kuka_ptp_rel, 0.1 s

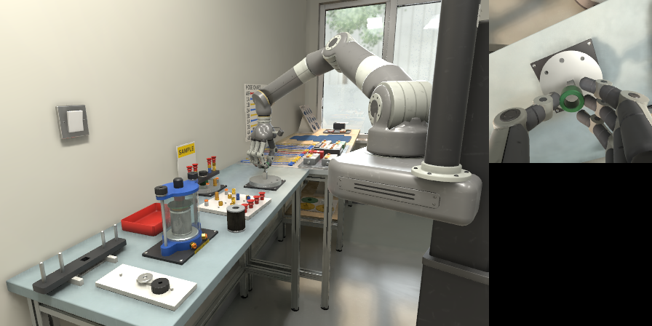R joints 46 61 42 70 -62 75 -108, 689 -262 953, -1 0 -100, 7 100 0, 34, tips 0 -28 176, 30 22 177, 0 30 178, -30 22 177. Torso joints 827. Base. Camera -173 772 1257, 67 -71 -22, -73 -69 -3

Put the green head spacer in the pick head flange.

PTP_REL {A1 0.23, A2 1.04, A3 0.72, A4 -0.51, A5 -1.10, A6 0.45, A7 0.07}
GRIP(19.4)
SET_index({index_x 0.0, index_y 0.6, index_z 1.1})
